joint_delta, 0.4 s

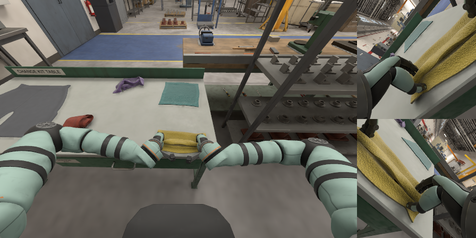R joints 58 46 -78 127 45 -107 129, 425 -100 221, 15 0 -99, 99 0 15, 29, tips 13 20 104, 18 62 105, 3 62 105. L joints 69 45 -89 124 47 -105 138, 435 85 222, 17 0 -98, -98 0 -17, 30, tips 13 -20 104, 18 -62 106, 4 -62 105. Torso joints 245. Base. Head 0 42. Camera 140 0 751, 65 0 -76, 0 -100 0

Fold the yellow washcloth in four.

R487498494512474482514513t499488500i501503500m500501500 L490498496510483480515505t500506501i500501500m500501500 B500500500 E499500
